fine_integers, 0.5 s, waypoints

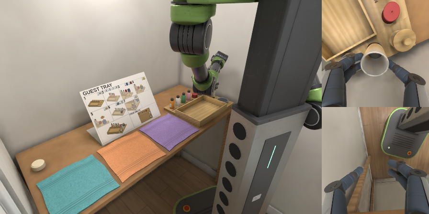R 168 -298 -13, 0 0 -100, -34 94 0, 55, tips 0 -37 146, 12 36 147, -12 36 147. L 536 -245 107, 0 0 -100, 98 -20 0, 49, tips 0 33 145, 12 -34 147, -12 -33 146. Base. Camera -519 574 677, 81 -32 -50, -38 -93 -2
16780,-29769,-1301,5480,-30926,-37,5517,0,-3670,14566,1152,3558,14657,-1151,3557,14657,53582,-24547,10706,24305,19883,-43,4949,0,3303,14489,1152,-3415,14650,-1152,-3298,14646,0,0,0

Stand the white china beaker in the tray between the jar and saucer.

16783,-29777,-1307,5481,-30934,-13,5518,0,-3697,14568,1152,3565,14622,-1151,3565,14622,53447,-24518,9801,24309,19886,-43,3451,0,1839,14134,1152,-2031,14363,-1151,-2034,14370,-3,8,0
